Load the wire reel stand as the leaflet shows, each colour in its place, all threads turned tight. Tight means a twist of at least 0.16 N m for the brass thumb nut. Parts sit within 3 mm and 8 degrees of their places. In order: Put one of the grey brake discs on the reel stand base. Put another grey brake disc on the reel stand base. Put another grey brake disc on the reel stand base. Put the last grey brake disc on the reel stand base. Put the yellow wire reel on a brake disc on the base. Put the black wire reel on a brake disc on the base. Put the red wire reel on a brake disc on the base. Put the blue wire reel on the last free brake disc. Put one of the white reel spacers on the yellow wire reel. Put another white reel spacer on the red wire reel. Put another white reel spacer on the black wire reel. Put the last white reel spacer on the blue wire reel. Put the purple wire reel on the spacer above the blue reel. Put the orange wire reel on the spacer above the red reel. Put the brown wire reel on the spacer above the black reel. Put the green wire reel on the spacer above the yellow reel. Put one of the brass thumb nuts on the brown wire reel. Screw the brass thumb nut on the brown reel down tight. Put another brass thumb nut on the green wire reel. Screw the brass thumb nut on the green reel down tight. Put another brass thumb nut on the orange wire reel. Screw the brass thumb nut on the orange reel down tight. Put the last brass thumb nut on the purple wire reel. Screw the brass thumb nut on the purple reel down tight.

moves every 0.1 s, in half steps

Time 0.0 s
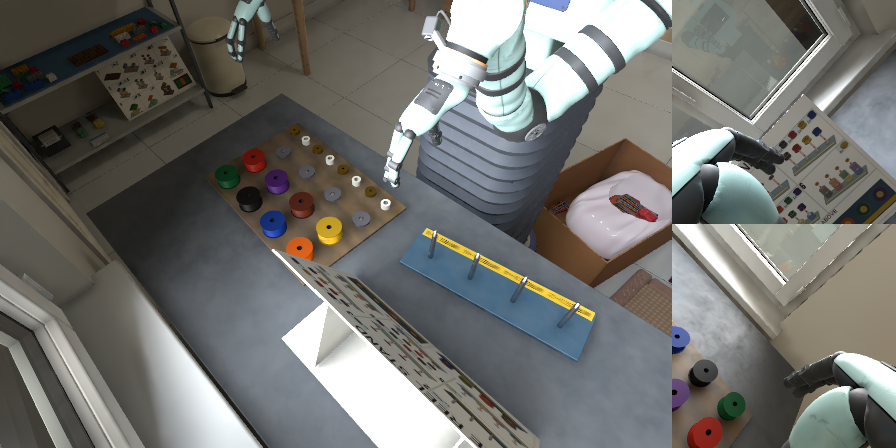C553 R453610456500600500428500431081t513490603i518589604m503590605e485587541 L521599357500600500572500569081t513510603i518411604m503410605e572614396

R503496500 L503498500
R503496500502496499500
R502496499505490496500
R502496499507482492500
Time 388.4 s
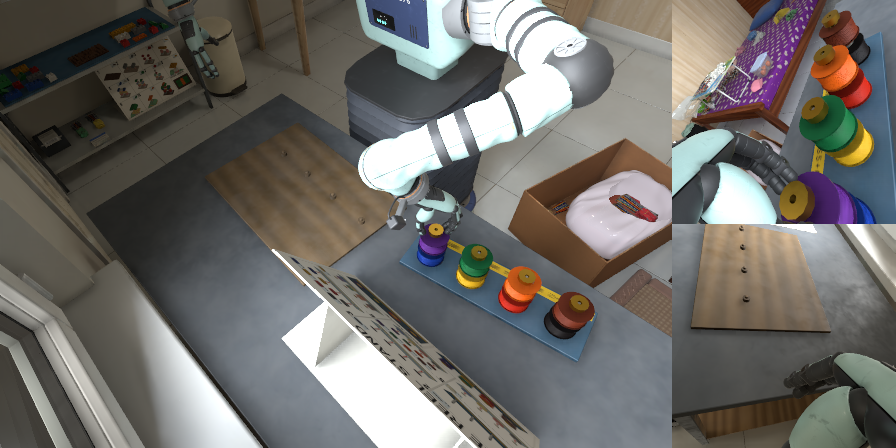C553 R411644507531589533502534406081t513490603i518589604m503590605e428597580 L537658369500600500403500477033t513484604i520438605m506438605e578584380

L500496500501404502500
L502498499501404502500
L502498499500402500500
L502498499500412500500t500497500i500504500m500504500
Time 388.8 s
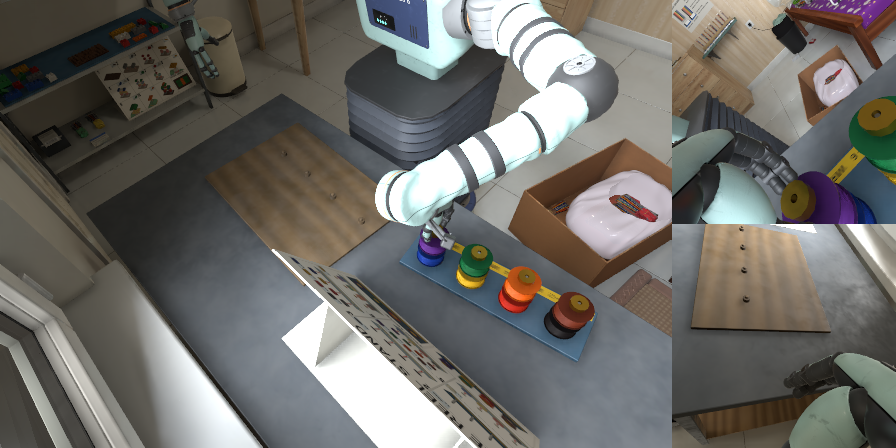C553 R411644507531589533502534406081t513490603i518589604m503590605e428597580 L536657369500600500445500417033t513484604i520438605m506438605e582591379

L503498500501448502500t500495500i500505500m500505500
Li500505500m500506500
L501498502498498501500t500496500i500506500m500505500
Lt500496500i500504500
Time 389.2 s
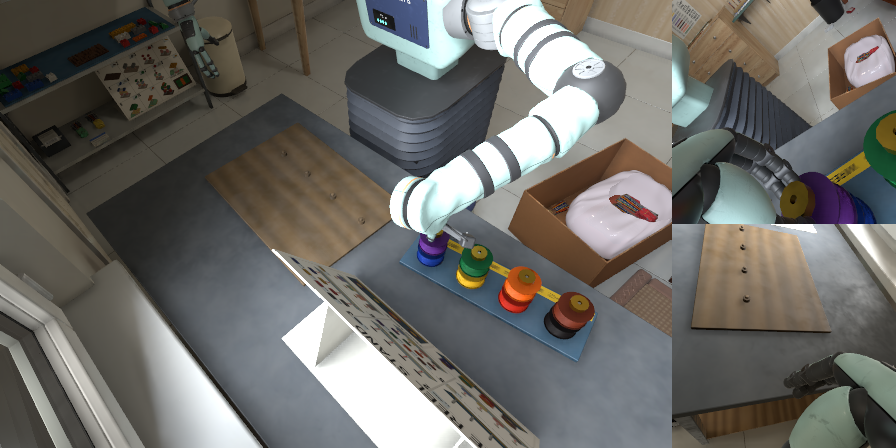C553 R411644507531589533502534406081t513490603i518589604m503590605e428597580 L536657369500600500458500409023t513479604i520443606m506444606e586592380

Lt500499500i500501500m500501500
Lt500494499i499503499m500503499
L501498502500510500500t501489497i499506498m499505498
L501498502500548500500
L502498503500582500500i499507498m500505498
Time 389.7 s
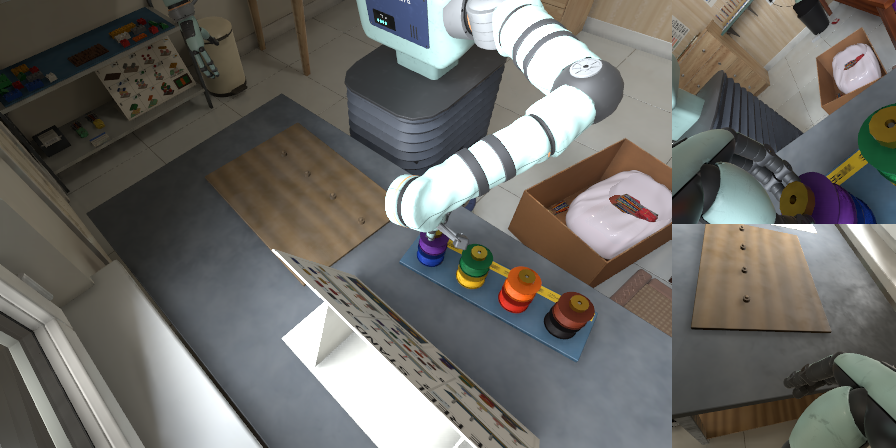C553 R411644507531589533502534406081t513490603i518589604m503590605e428597580 L536658369500600500444500417020t513477604i520443605m505445605e583592380

L502496503500596500500
L502496503500598500500t500489497i499508498m500505498
L503496500499598498500t499488497m500506498
L503496500497600500500t499487497i499509498
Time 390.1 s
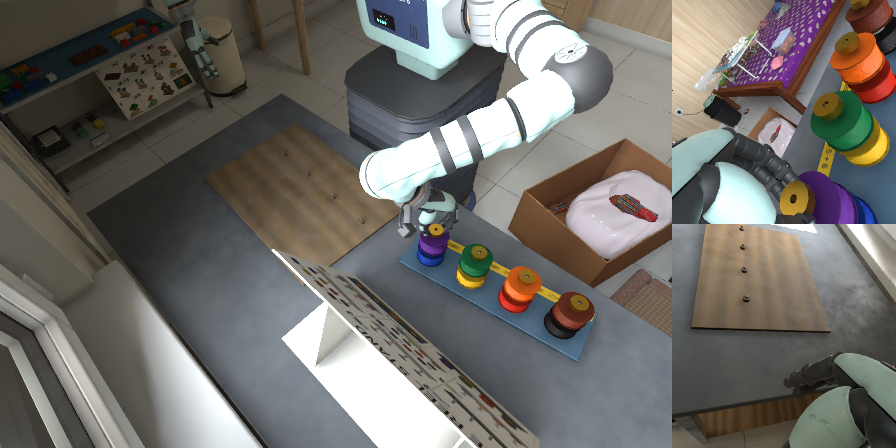C553 R411644507531589533502534406081t513490603i518589604m503590605e428597580 L537658369500600500403500477020t513477604i520444605m505446605e578586380

L503496500498600501500
L503496500500598500500
L503498500500596500500
L503498498500598500500
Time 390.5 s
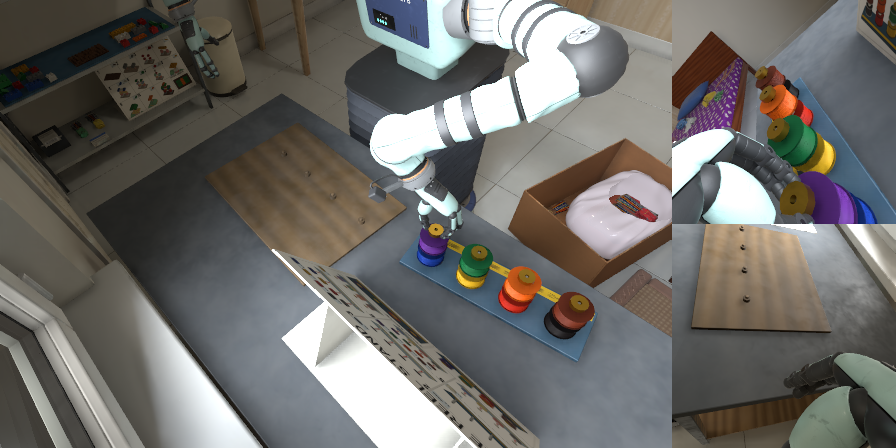C553 R411644507531589533502534406081t513490603i518589604m503590605e428597580 L537658369500600500414500551020t512477604i520444606m506446605e583580382

L503496498500598500500
L502496499500596500500
L502498499500596500500t502489497i499507498
L502498499498598501500m500505498
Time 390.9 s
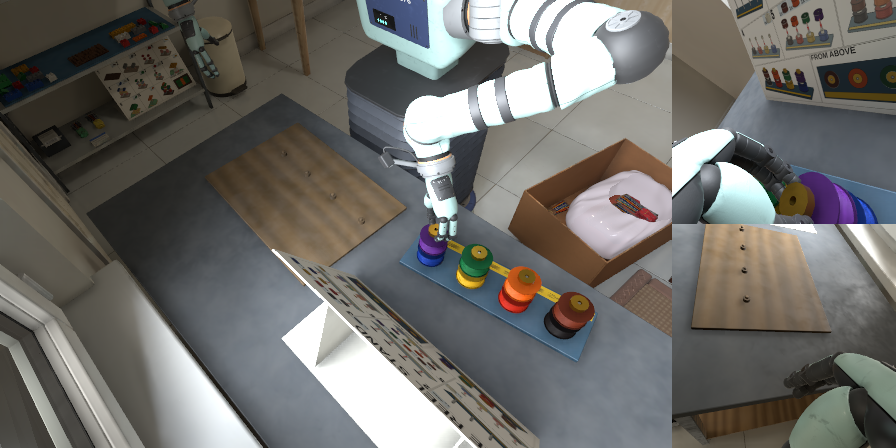C553 R411644507531589533502534406081t513490603i518589604m503590605e428597580 L537658369500600500473500596020t512478604i520444605m506446605e597579385

L502498499500598503500i500506498
L502496499501598502500
L500496500500598500500
L501498502501596502500t502487496
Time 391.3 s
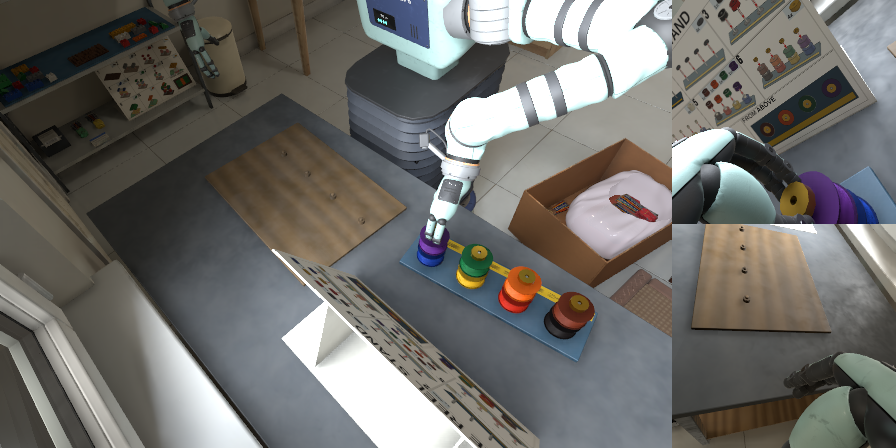C553 R411644507531589533502534406081t513490603i518589604m503590605e428597580 L537658368501600500548500588020t512478604i520445605m506446605e615580395

L501498502503592500500
L501498502501584502500t501489497
L498496501500556503500t500496499i499503499m500503499
L498496501500520503500t500501500i500501500m500501500
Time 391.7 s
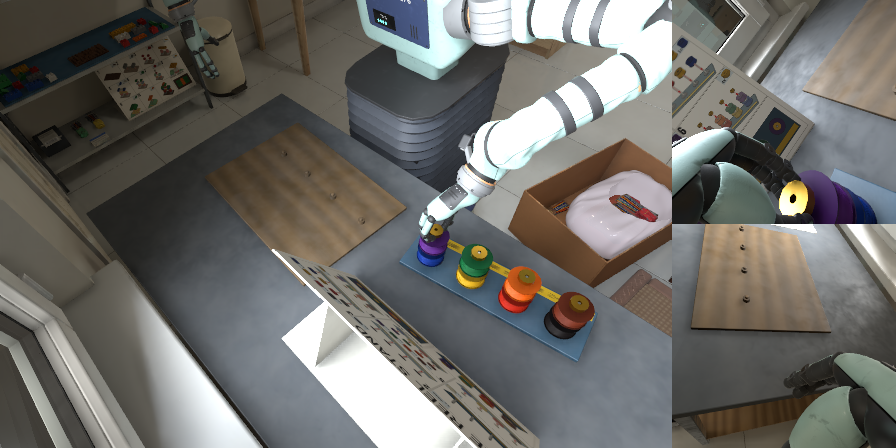C553 R411644507531589533502534406081t513490603i518589604m503590605e428597580 L537658368500600500589500546020t513477604i521444605m506446605e620580399

L501498502500476500500t500501500i500499500m500499500
L502498503502438499500t500501500i500498500m500498500
L501496504500416500500t500502500i500498500m500498500
L501496502498406501500t500505500i500496500m500496500
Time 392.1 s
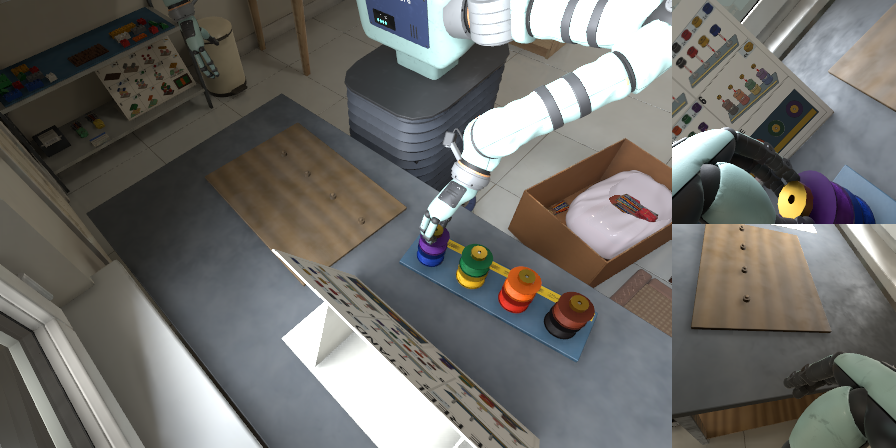C553 R411644507531589533502534406081t513490603i518589604m503590605e428597580 L537658369501600501565499576025t513479604i521441605m506442606e618580397

L500496500498400501500i500495500m500495499e438496456
L501496502498398501500i499497500
L501494502497400500500
L500498503499400498500m500499500
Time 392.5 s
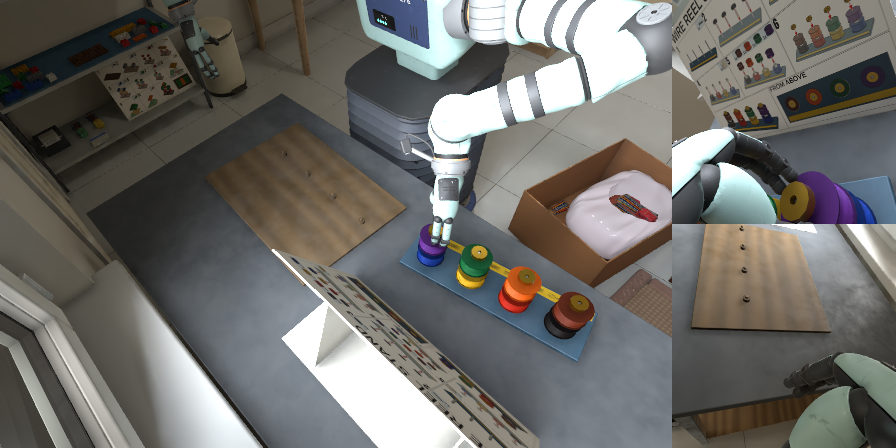C553 R411644507531589533502534406081t513490603i518589604m503590605e428597579 L538658369499600501496499600034t512484604i520437605m506437605e604579388

L500496503499400498500e401492464
L500496503499400498500
L500496503499398498500
L500498503499398498500
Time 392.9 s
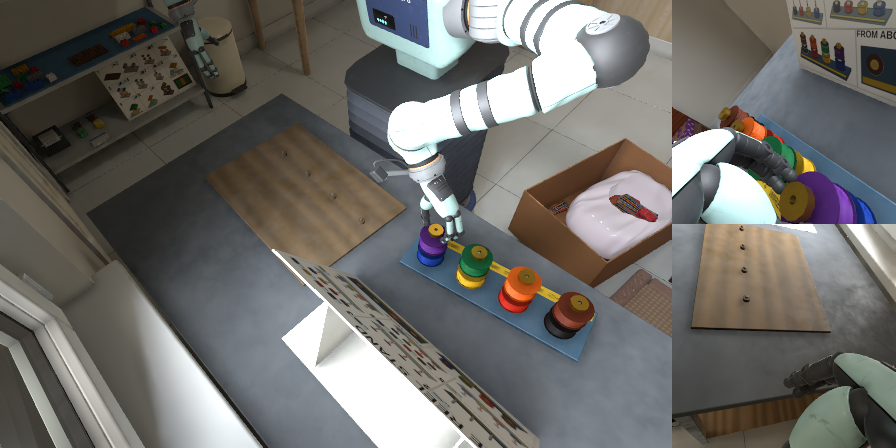C553 R411644507531589533502534406081t513490603i518589604m503590605e428597580 L537658369499600500428499569034t512484604i520437605m506437605e586579382

L501496502499400498500
L500496500500402500500
L500498500502402499500
L501498502502402499500
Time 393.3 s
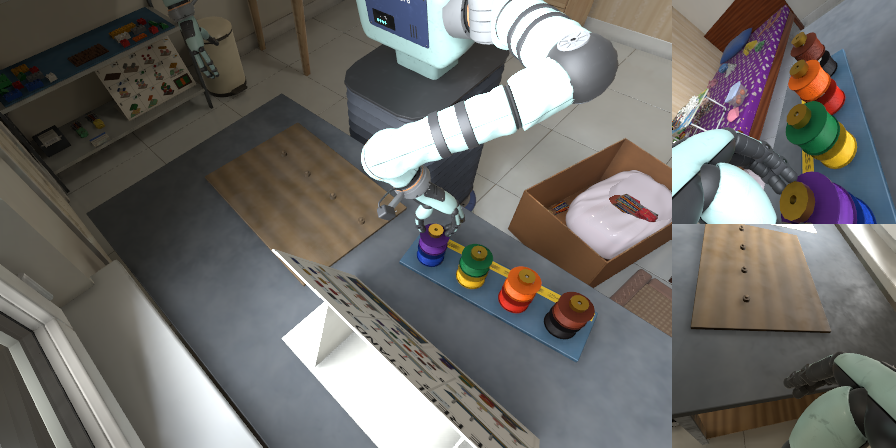C553 R411644507531589533502534406081t513490603i518589604m503590605e428597580 L537658369500600500400500499034t512484604i520437605m506437605e578583380

L501498502500402500500
L500498500500404500500
L502498499500404500500
L502498499498402501500
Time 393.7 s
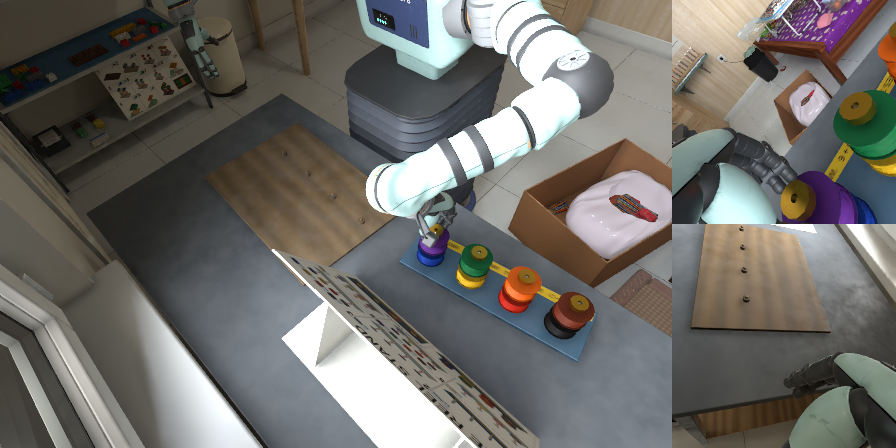C553 R411644507531589533502534406081t513490603i518589604m503590605e428596580 L536658369500600500428500430034t512484604i520437605m506437605e581590379

L503498500500422500500t500495500i500505500m500504500
L503498500501462502500
L503498500500490503500i500505500m500504500
Lt500497500i500505500m500504500
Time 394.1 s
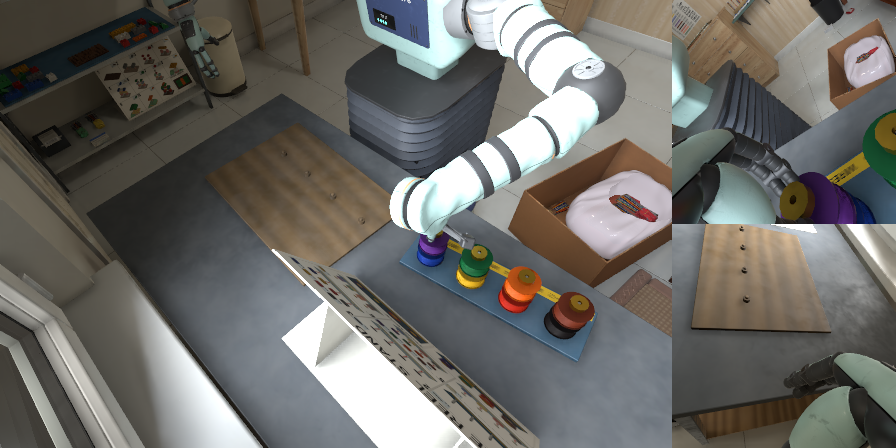C553 R411644507531589533502534406081t513490603i518589604m503590605e428597580 L537658369500600500458500409026t512480604i520442605m506441605e586593380

Lt500497500m500504500
L501496502i500501500m500504501
Lt500499500i500502499m499500500
L501498502500520500500t501494499i499505499m499501499
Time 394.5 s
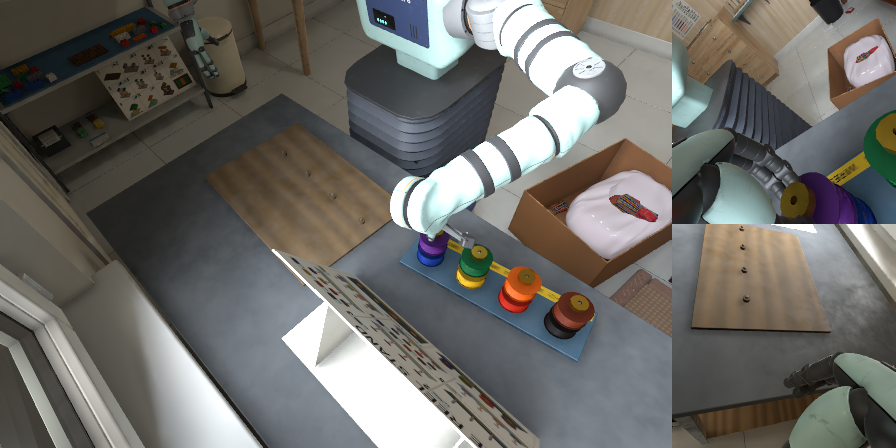C553 R411644507531589533502534406081t513490603i518589604m503590605e428597580 L536658369500600500458500409022t512479604i520443606m506444606e586592380

L501498502500560500500t501489497i499508498m499504498
L501498502500588500500t501488497
L502496503499596498500t501487497i499509498m500505499
L502496503497600500500i499510498
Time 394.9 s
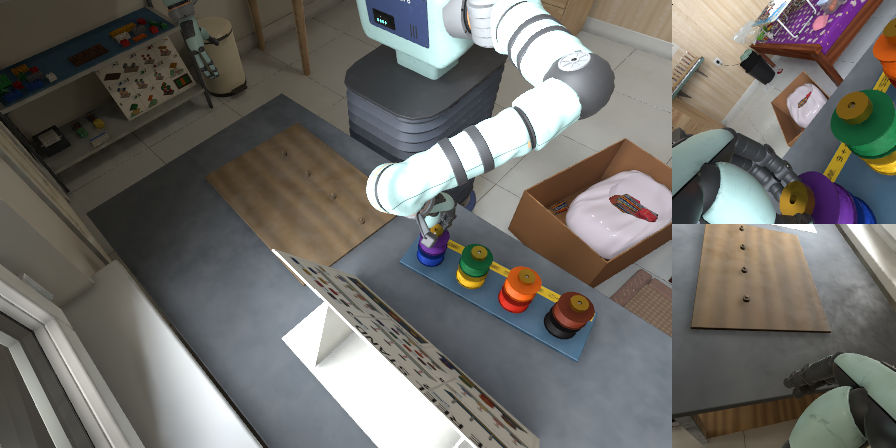C553 R411644507531589533502534406081t513490603i518589604m503590605e428597580 L537658369500600500415500447019t513477604i520444606m505446604e580588380

L504498502498600501500
L504496502500598500500i499510497
L503496500499598498500t500488497
L502498499499598498500t500489497i499508498m500503499
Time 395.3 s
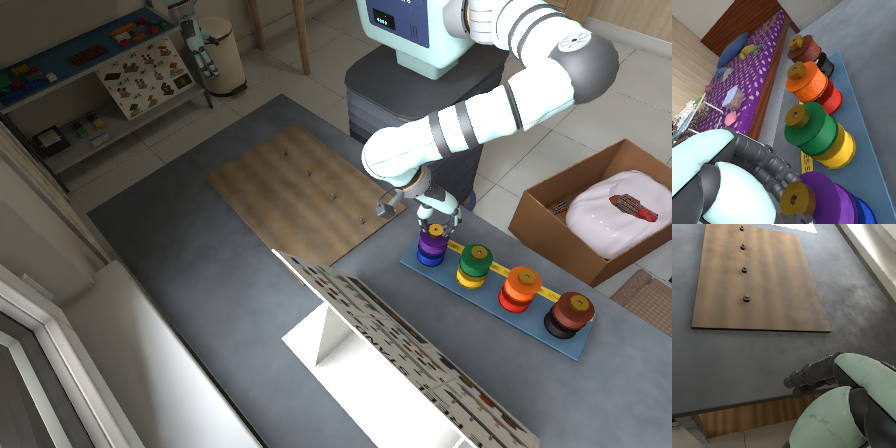C553 R411644507531589533502534406081t513490603i518589604m503590605e428597580 L537658369500600500402500521019t513477604i520444606m505446605e580582381

L503498500500598500500t501490497
L503496500500598500500
L502498499500598500500m500503499
L502498499501598502500
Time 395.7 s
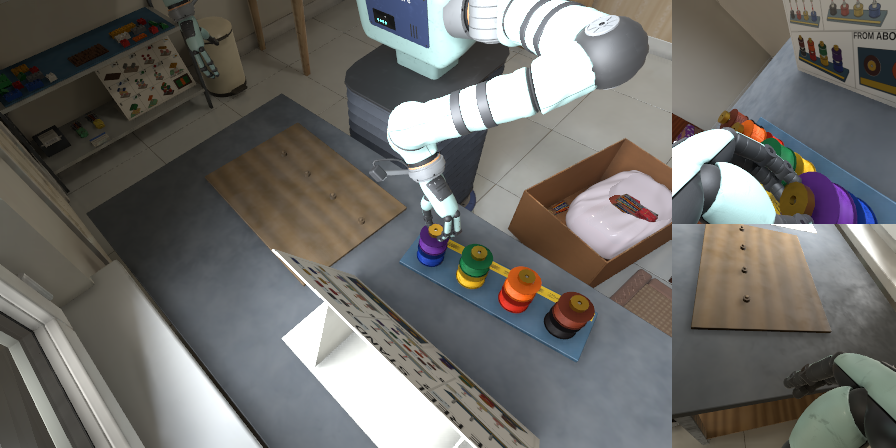C553 R411644507531589533502534406081t513490603i518589604m503590605e428597580 L537658369500600500444500583019t512477604i520444606m505446605e589579383

L502496499501598502500
L502498499500596500500
L502498499498596501500
L502498499501598502500
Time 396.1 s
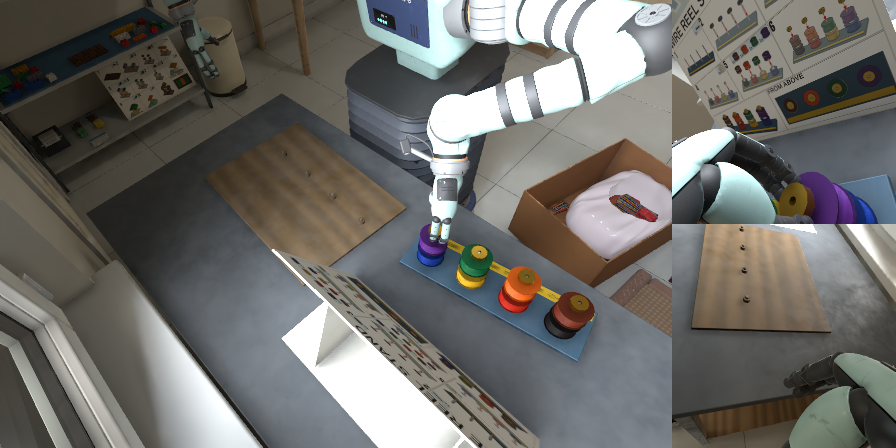C553 R411644507531589533502534406081t513490603i518589604m503590605e428597580 L537658369501600500517500599020t512478604i520445606m505446605e608579390

L503498500501598502500t503488497
L503498500501594502500
L501498502503590500500
L500498500501578502500t501492498i499506498
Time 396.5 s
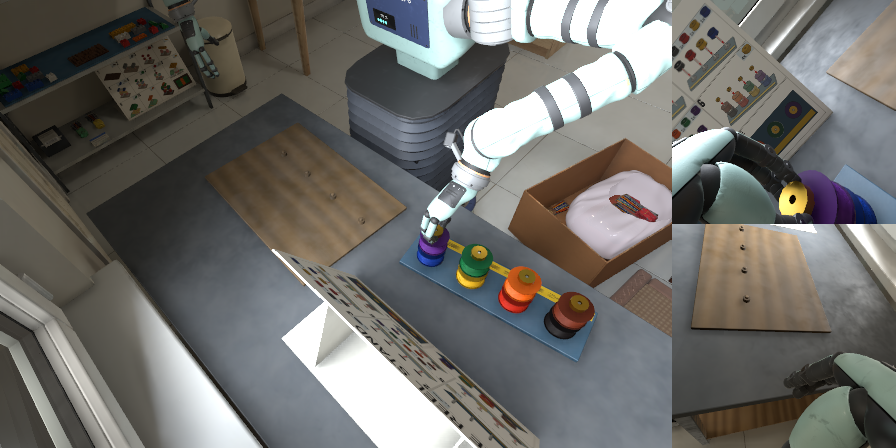C553 R411644507531589533502534406081t513490603i518589604m503590605e428597580 L537658368501600500579499561019t512477604i520444606m505446605e620580398

L500496500501544504500t500498500i500502500m500501500
L500496500501506502500t500501500i500499500m500499500
L501498502502464499500t500501500i500499500
L502498503502430499500t500502500i500498500m500498500
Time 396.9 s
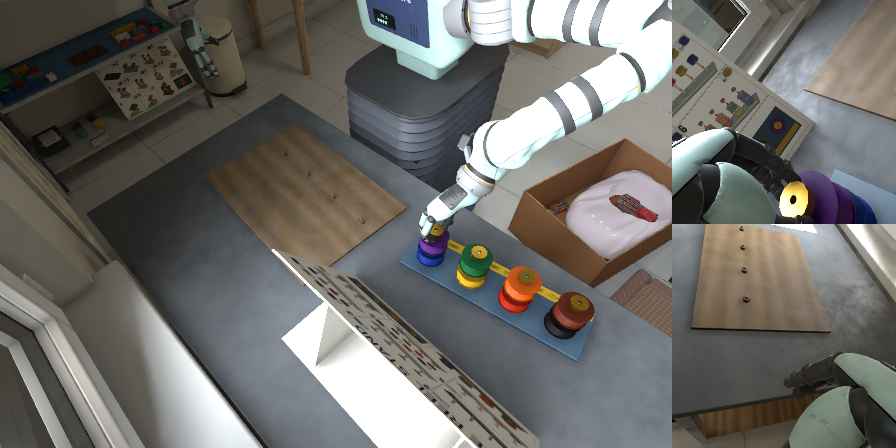C553 R411644507531589533502534406081t513490603i518589604m503590605e428597580 L537658368501600501583499555022t512479604i521443606m505444605e620580399

L501496502500412500500t500502500i500498500m500498500
L501496502498404501500t500506500i500493500m500494500
L501496502497400500500t500505500i500495499m500494500e434496454
L501496502497400500500t500503500i499497499
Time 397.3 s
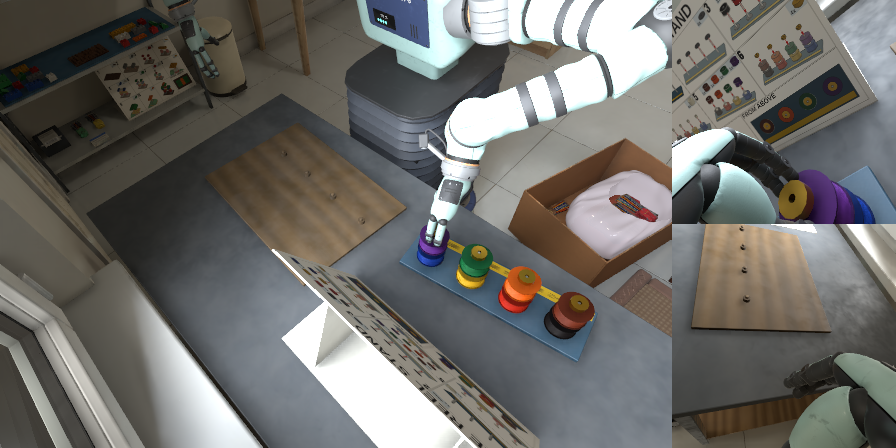C553 R411644507531589533502534406081t513490603i518589604m503590605e428597580 L538658369500600501528499596032t512483604i521437606m505439605e611580392

L498496501497400500500i499500499m500499500
L500498503499400498500i500501500e402492458
L500496503499400498500
L500496503499398498500
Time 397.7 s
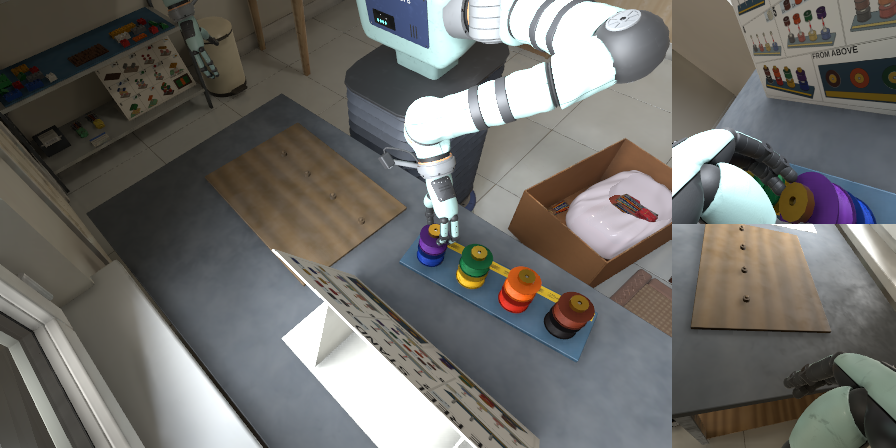C553 R411644507531589533502534406081t513490603i518589604m503590605e428597580 L537658369499600500454499589034t512484604i520437605m505438605e592578384

L500496503500400497500
L500496503502400499500
L500498503500400500500
L501498502499400498500
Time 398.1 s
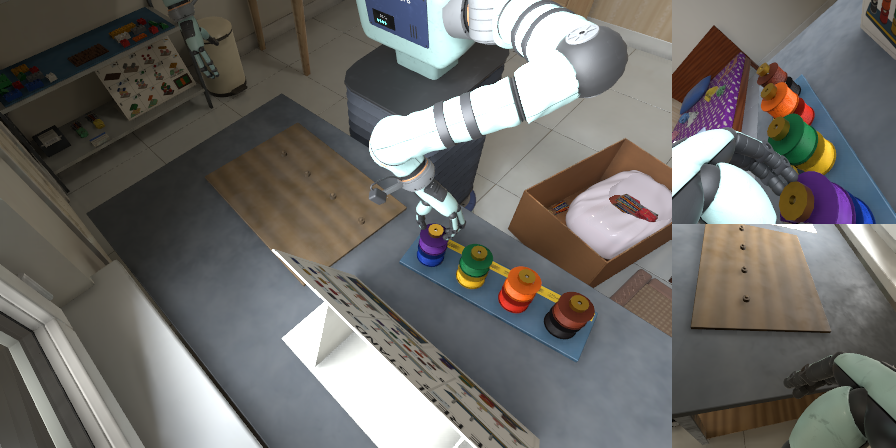C553 R411644507531589533502534406081t513490603i518589604m503590605e428597580 L537658369499600500405499531034t512484604i520438605m505438605e580581381

L501496502500402500500
L500498500500404500500
L500498500500402500500
L500498500501402502500
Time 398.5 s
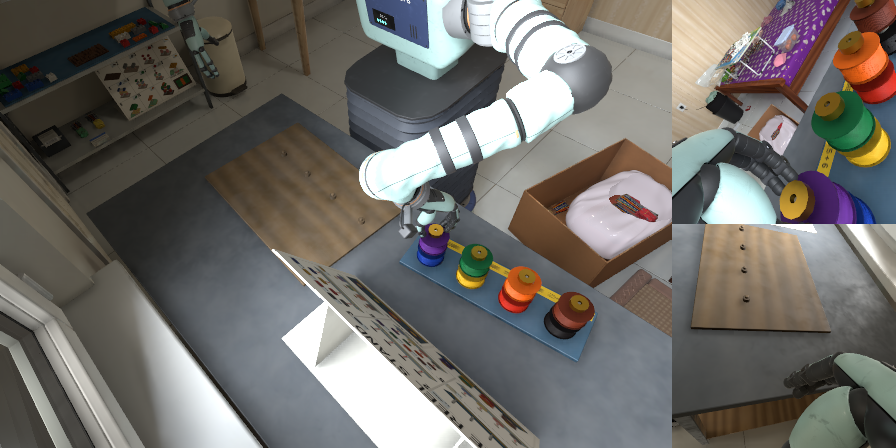C553 R411644507531589533502534406081t513490603i518589604m503590605e428597580 L536658369500600500410500457034t512484604i520438605m505438605e579587380

L502498499501404502500
L503498500500406500500t501499500i500501500m501501500
L503498500500432500500t501495500i500505500m501505500
L503498500501472502500
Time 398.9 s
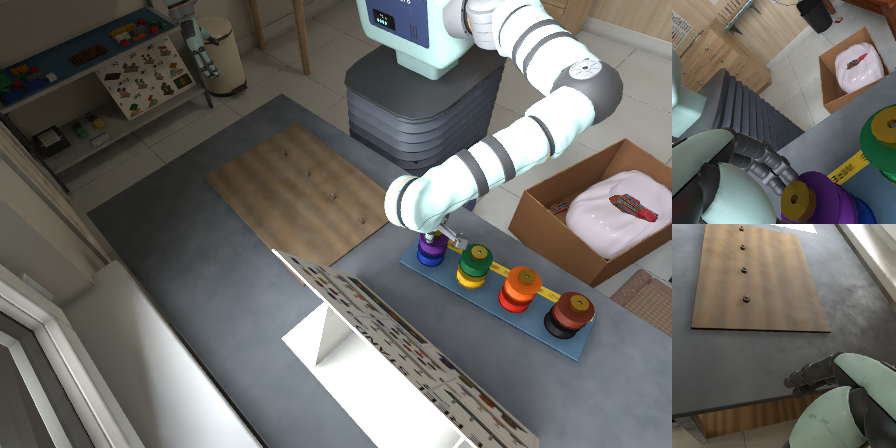C553 R411644507531589533502534406081t513490603i518589604m503590605e428597580 L536658369500600500456500410031t513483604i520439605m506439605e585593380

Lt500496500i500505500m500505500
Lt500496500i500505500m500505500
Lt500496500i500501500
Lt499500500i499501500m500501500
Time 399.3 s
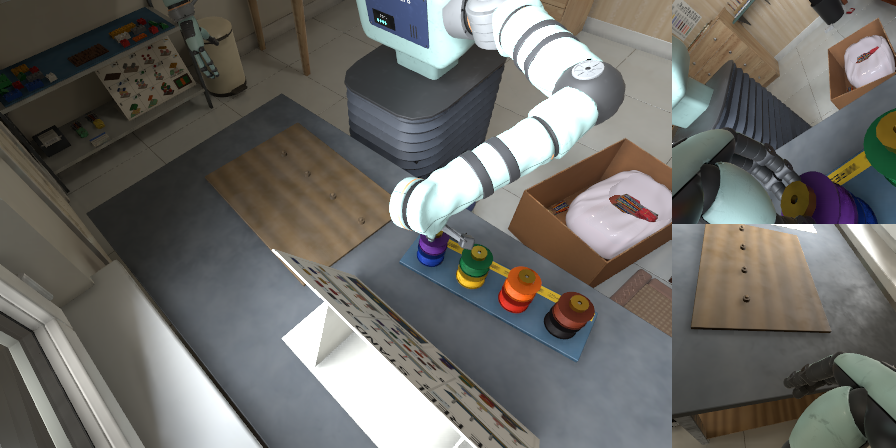C553 R411644507531589533502534406081t513490603i518589604m503590605e428597580 L536658369500600501458500409022t513479605i521443606m506445606e586593380

Lt500495499i499504499m500502499
L503498500498530501500t500491497i499506498m499504498
L501498502498572501500
L501496502499592498500t501491498i499507499m500505499
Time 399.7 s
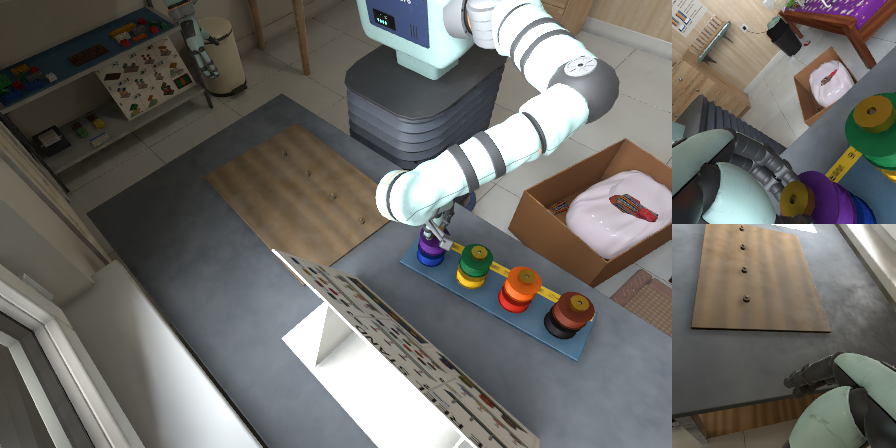C553 R411644507531589533502534406081t513490603i518589604m503590605e428597580 L536658369499600500429500430020t513477604i520443605m505446605e583591379

L501496502499598498500t501491498i499508499m500505499
L504496502499600498500t501489498i499509498m500505498
L503496500500600500500t501488497m500506497
L503498500500600500500
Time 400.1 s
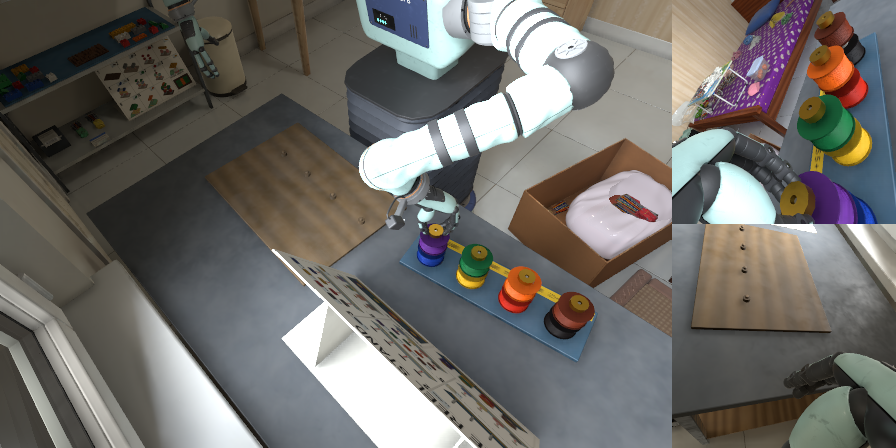C553 R411644507531589533502534406081t513490603i518589604m503590605e428597580 L537658369500600501400500499020t513477604i520444606m505446605e579585380

L503496500498598501500
L502496499498598501500
L502496499500598500500
L502496499500598500500
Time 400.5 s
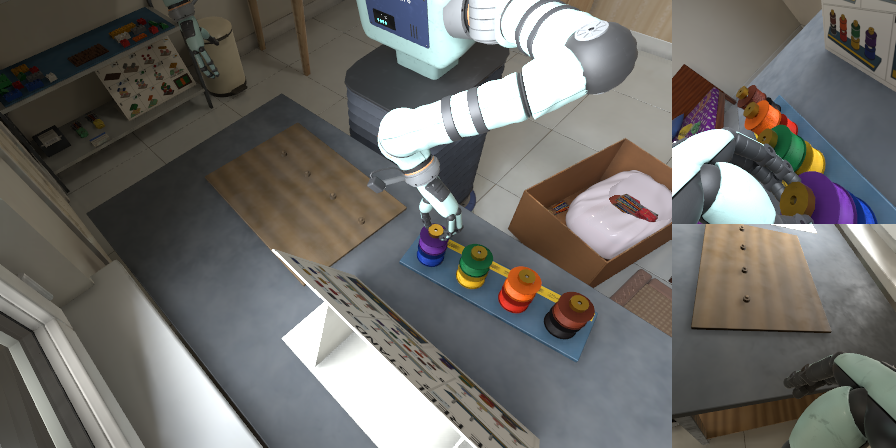C553 R411644507531589533502534406081t513490603i518589604m503590605e428597580 L537658369500600500427500568020t512477604i520444606m505446605e584580382

L502498499500598500500
L502496499500598500500
L502496499500598500500
L502498499498596501500
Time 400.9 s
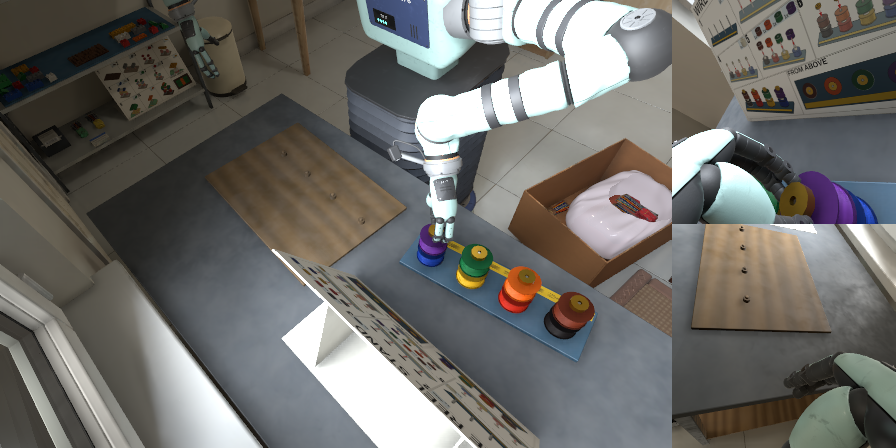C553 R411644507531589533502534406081t513490603i518589604m503590605e428597580 L537658369501600500495500600020t511477604i520444605m505446605e600579386

L502496499500596503500
L502496499501598502500
L500498500501598502500
L501498502501594502500t503487497m500505499
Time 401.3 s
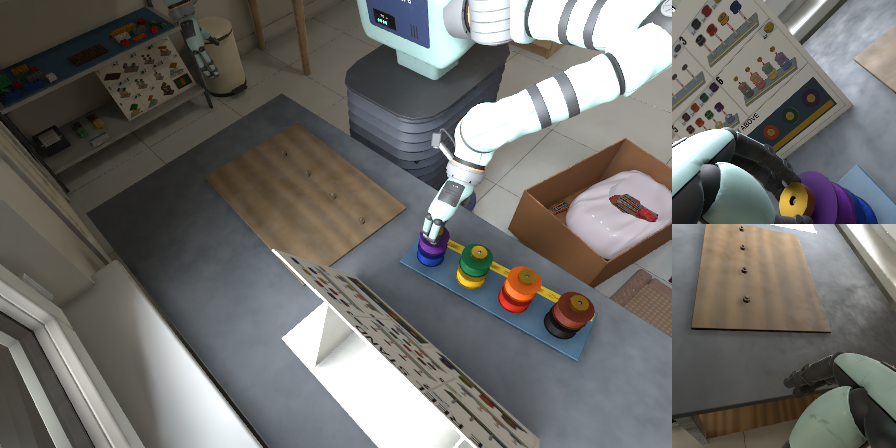C553 R411644507531589533502534406081t513490603i518589604m503590605e428597580 L537658368501600500565500576019t512477604i520444605m505446605e617580396

L501498502503588500500
L500496500501568502500t502493498i499505499m500503499
L500496500500534503500t500500499i500501500m500501499
L501498502500494500500t499501500i500499500m500499500
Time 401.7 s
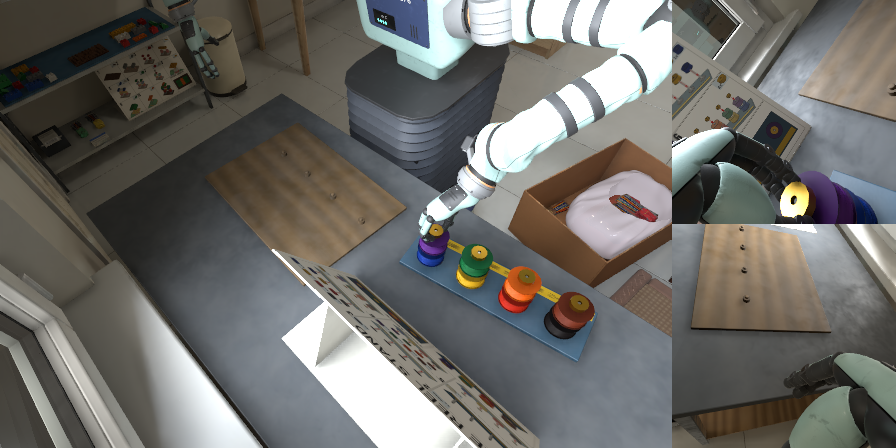C553 R411644507531589533502534406081t513490603i518589604m503590605e428597580 L537658368500600500589500546021t512479604i520443606m505446605e620580399

L502498503502452499500t499501500i500499500m500498500
L502496503500424500500t499502500i500498500m500498500
L501496502498410501500t500503500i500498500m500498500
L501496502498402501500t500504500i500495499m500494499e446498461
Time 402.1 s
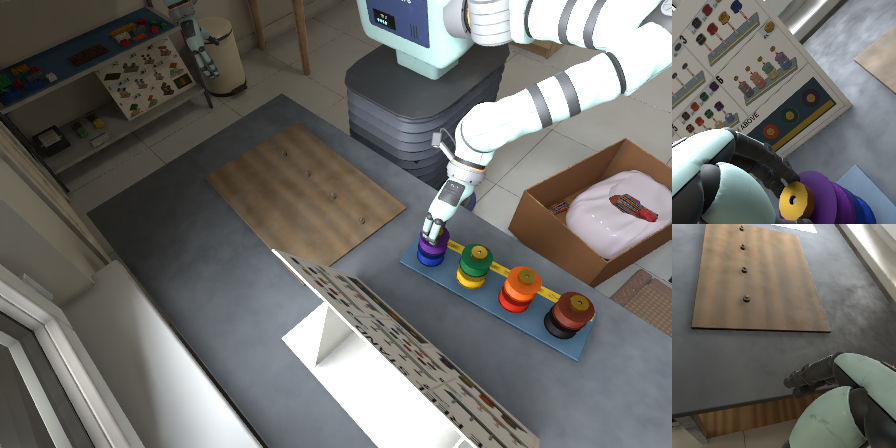C553 R411644507531589533502534406081t513490603i518589604m503590605e428597580 L537658369500600501549499587027t511481604i520441606m505442605e617580396

L501498502498398501500t501503501i500496500m500494500
L500496500497398500500t501502500
L500498503499400498500e401494454
L501496504499400498500m500500501
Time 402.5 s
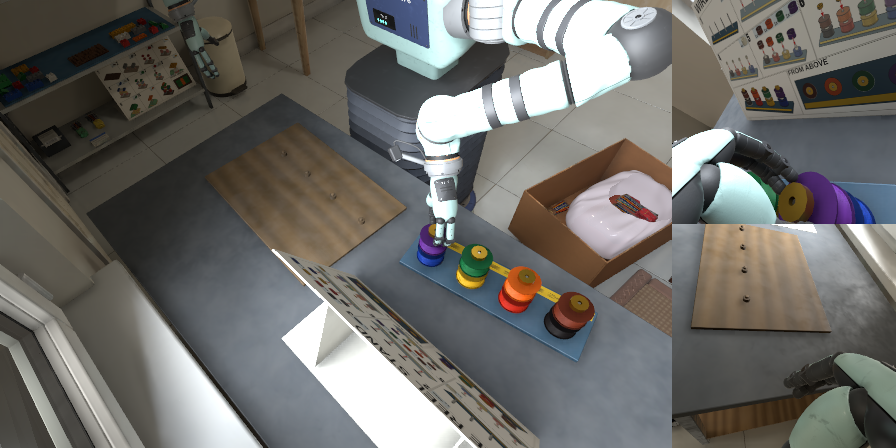C553 R411644507531589533502534406081t513490603i518589604m503590605e428597579 L537658369499600500475499597033t512483604i520437606m505437605e600579387

L502496503499400498500
L500496503500400497500m500501500
L500496503502400499500
L500498503500400500500
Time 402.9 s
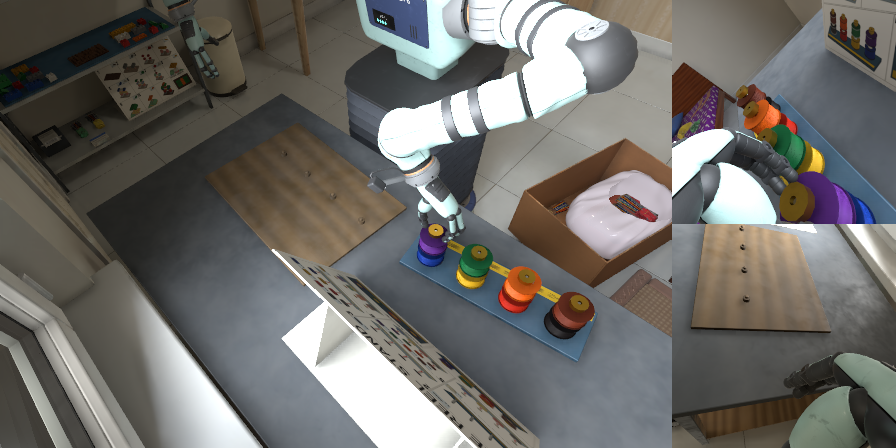C553 R411644507531589533502534406081t513490603i518589604m503590605e428597580 L537658369499600500415499552033t512483604i520437606m505438605e584580382

L500498503499400498500
L501498502502402499500
L500498500500402500500
L500498500500402500500
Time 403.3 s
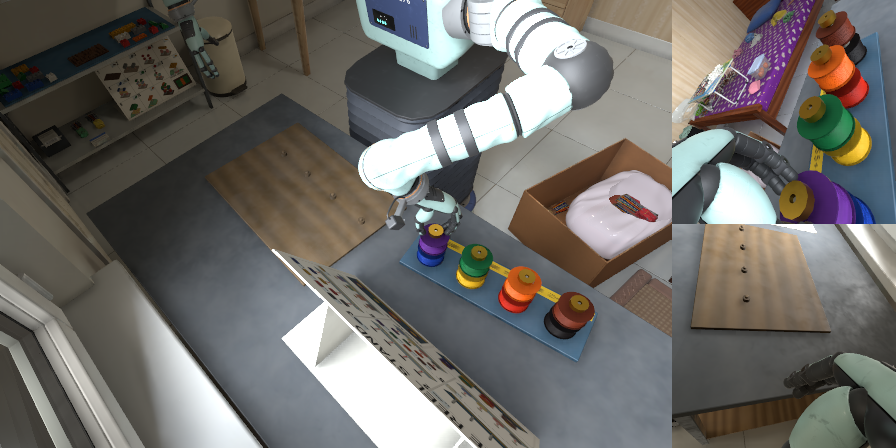C553 R411644507531589533502534406081t513490603i518589604m503590605e428597580 L536658369500600500402500478033t512483604i520437606m505438605e578585380

L501498502500404500500
L503498500500404500500
L502496499501402502500
L502498499501410502500t500498501i500504500m500503500
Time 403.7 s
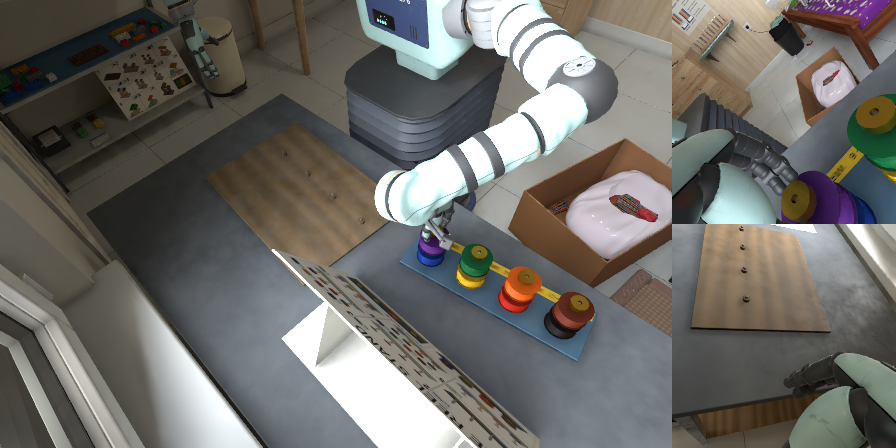C553 R411644507531589533502534406081t513490603i518589604m503590605e428597580 L536658369500600500444500417033t512483604i520437606m505438605e582591379

L502498499500444500500t500496501i500507500m500505500
Lt500496500m500505500
Lt500494500i500506500m500505500
L501498502t500497499i499503499m500501499
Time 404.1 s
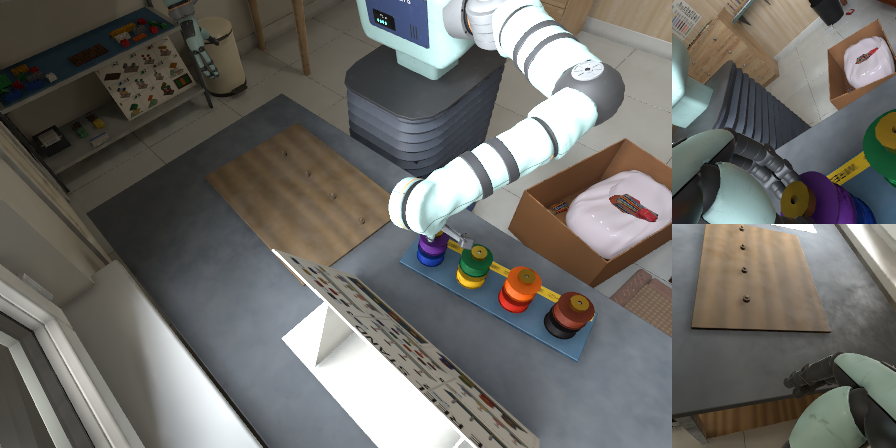C553 R411644507531589533502534406081t513490603i518589604m503590605e428597580 L536658369500600500458500409023t513479605i521442606m505444605e585593380

Lt501493499i499505499m500502499
Lt501490497i499506498m500503498
L501498502500506500500t501489497i499507498m500504499
L501498502500542500500t501488497i499509498m500506499
L502496503498580501500
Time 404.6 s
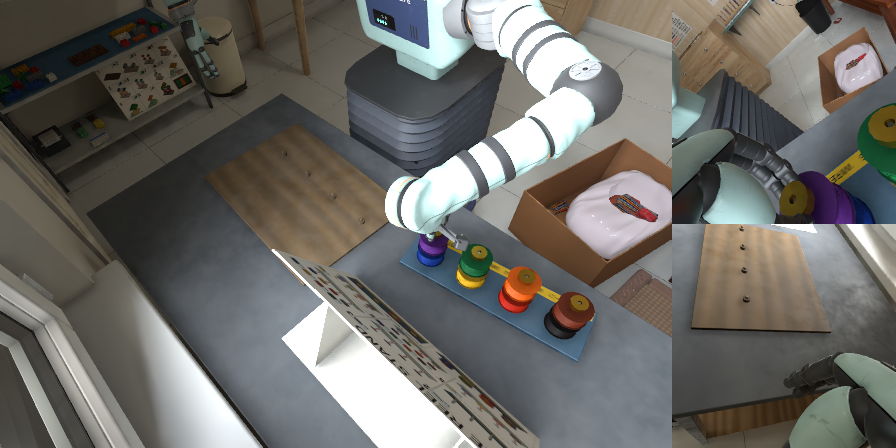C553 R411644507531589533502534406081t513490603i518589604m503590605e428597580 L536658369500600500445500416021t513477604i520443606m505444605e583592379

L502496503498596501500t501487497m500506498
L502498503500598500500
L503498500499598498500
L503498500499600498500t500487496
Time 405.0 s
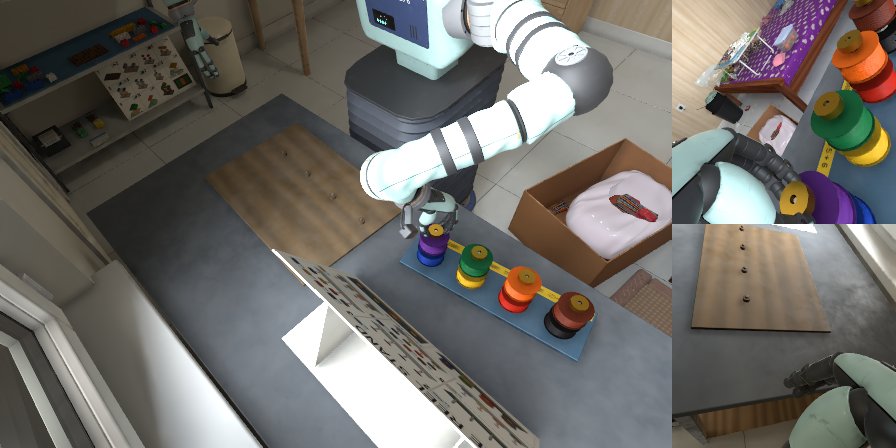C553 R411644507531589533502534406081t513490603i518589604m503590605e428597580 L537658369500600500403500475020t513477604i521443606m506445605e579586380

L503496500500600500500
L503496500500600500500
L503498500500598500500
L503498500500598500500
